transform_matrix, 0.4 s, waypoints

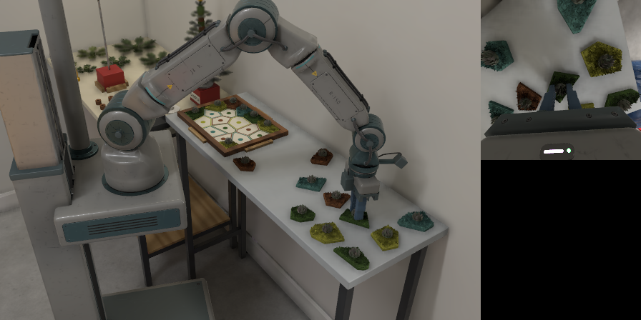R 583 -182 807, 0 0 -100, -6 -100 0, 21. Camera 96 -1091 1621, 17 81 -55, 98 -21 -1
matrix: 0.998 -0.063 0.005 0.583 -0.063 -0.998 -0.002 -0.182 0.005 0.002 -1.000 0.807; gripper: 0.021

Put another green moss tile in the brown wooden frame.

matrix: 0.998 -0.063 0.005 0.582 -0.063 -0.998 -0.002 -0.177 0.005 0.002 -1.000 0.834; gripper: 0.018
